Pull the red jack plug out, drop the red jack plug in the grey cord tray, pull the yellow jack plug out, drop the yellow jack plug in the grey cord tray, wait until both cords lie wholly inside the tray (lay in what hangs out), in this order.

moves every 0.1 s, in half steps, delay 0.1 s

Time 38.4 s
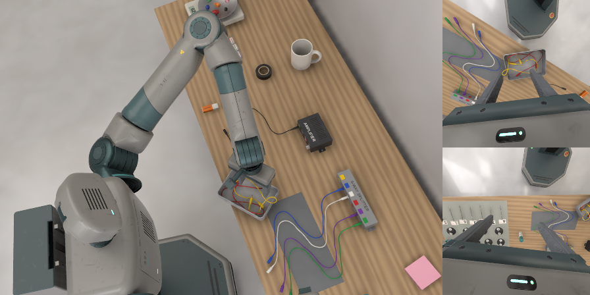C564 R521807272500600500482500598128e491761196 L488839377500600500417500555065e463745453

L519524499498534499486
L524532497498544499500
L527538497500552500485e525532491
L531540497501556498500e527532488
L531542497501558498489e527536488
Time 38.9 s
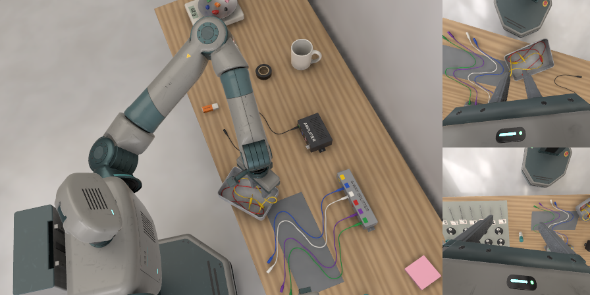C564 R521807272500600500482500598128e491761196 L494846377499600500438500578036e467751452

L531542497501556498500e525540491
L527546497500550500497e525538489
L520554497500538500500
L513560498498526499500
L505560498
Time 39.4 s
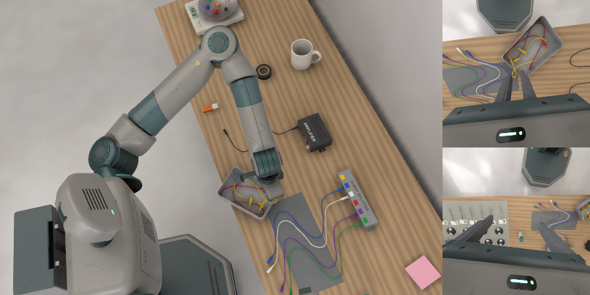C564 R521807272500600500482500598128e490761196 L499856376499600500466500594022e472759450

L500550500499506497478
L497532501
L497516501
L497504501500500500500
hold
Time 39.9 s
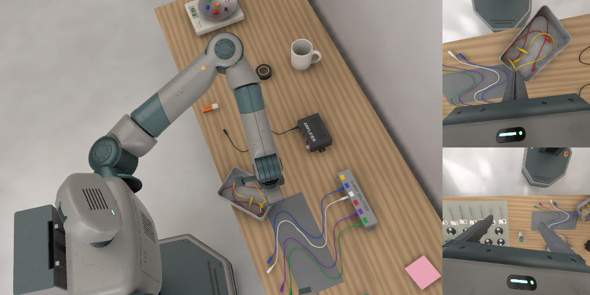C564 R521807272500600500482500598128e490761196 L500863376500600500469500595002e473763450

hold
hold
L499500502
L499502502500498500500
L491508504500494500500
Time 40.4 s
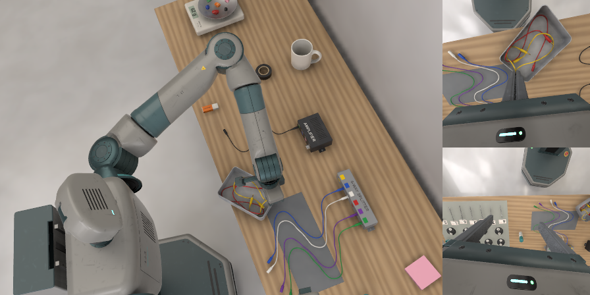C564 R521807272500600500482500598128e490761196 L500863376500600500468500595002e473764450

L482512508500486500500
L468516517500478500500
L460518523500468500500e484506521
L452522528500462500500
L450522532500458500500
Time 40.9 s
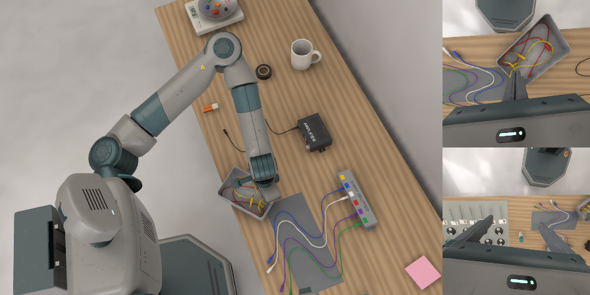C564 R521807272500600500482500598128e491761196 L494867379500600500453500588002e471765453

L448526535500456500500
L450526536500456500500
L453526536500458500500
L457524536500460500500
L465522531500466500500
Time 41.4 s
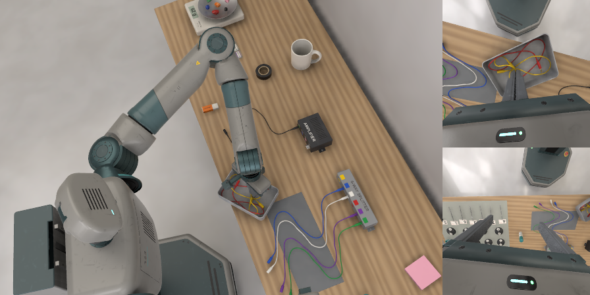C564 R521807272500600500482500598128e490761196 L485872386500600500429500570001e465770461

L472520526500472500500
L481516517500482500500
L490512510
hold
hold
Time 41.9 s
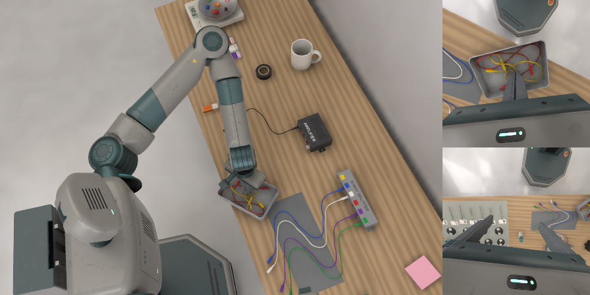C564 R521807272500600500482500598128e491761196 L481876390500600500420500560001e461773465

hold
hold
hold
hold
L498498499500500500512
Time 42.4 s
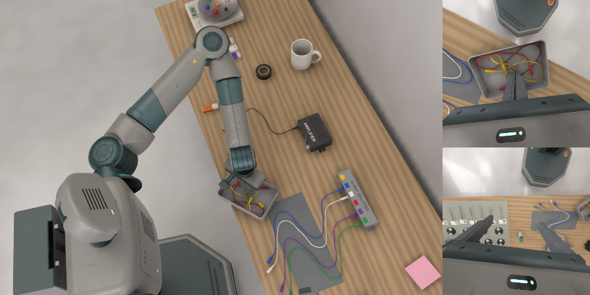C564 R521807272500600500482500598128e491761196 L481876390500600500420500560001e461773465

hold
hold
hold
hold
L497490501
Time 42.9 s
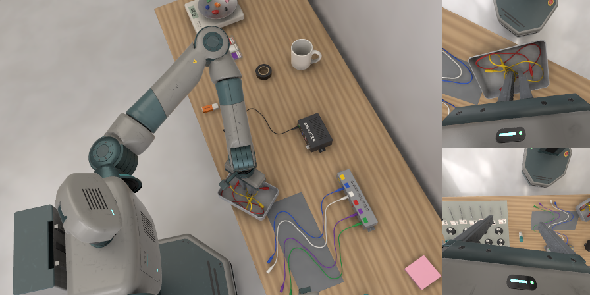C564 R521807272500600500482500598128e491761196 L481876390500600500420500560013e461773464

L497478501e498478499
L497464501e494472499
L498454499e493466501
L497440501e486462501
L497422501500500500528e480448503
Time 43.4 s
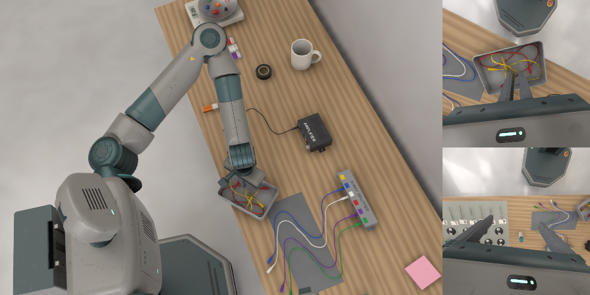C564 R521807272500600500482500598128e491761196 L481869390500600500420500560013e460768465

L497404501
L498390499500500500540
L498384499
L498388499500500500512e468434500
L497402501
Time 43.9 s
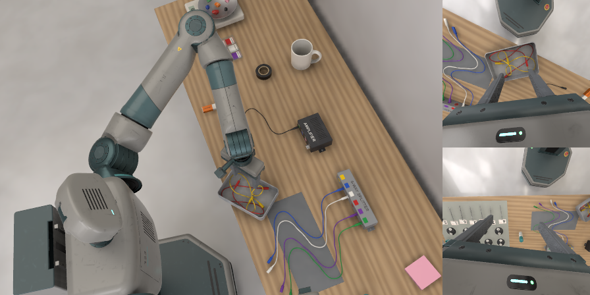C564 R521807272500600500482500598128e491761196 L481848390501600500420501560080e453754466

L497424501
L497450501
hold
hold
hold
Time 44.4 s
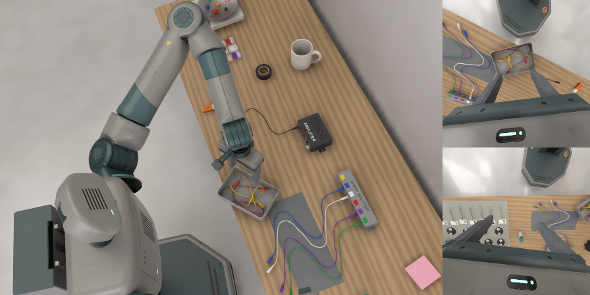C564 R521807272500600500482500598128e491761196 L481837390500600500420501560080e450749466

hold
hold
hold
hold
hold
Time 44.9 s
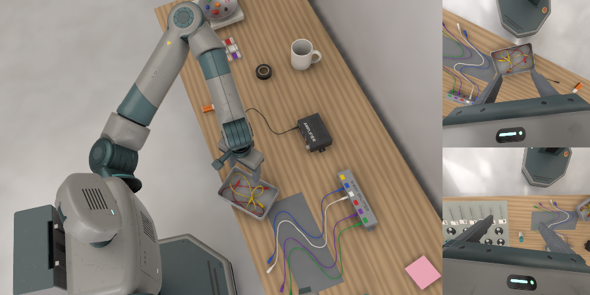C564 R521807272500600500482500598128e491761196 L481837390500600500420500560080e450749466

hold
hold
hold
hold
hold
